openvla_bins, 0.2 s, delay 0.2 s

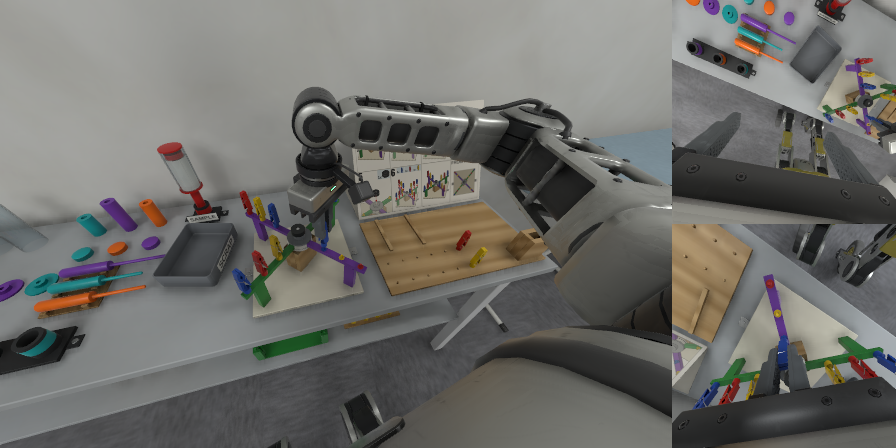R -25 10 439, 0 71 71, -52 61 -60, 11. L -371 -97 168, 0 71 71, 91 -29 29, 110. Base. Head -24 45. Camera 475, 0 -71 -71

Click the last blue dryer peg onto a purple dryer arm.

128 131 132 128 128 128 1 128 128 128 128 128 128 255 128 128 128 128 128
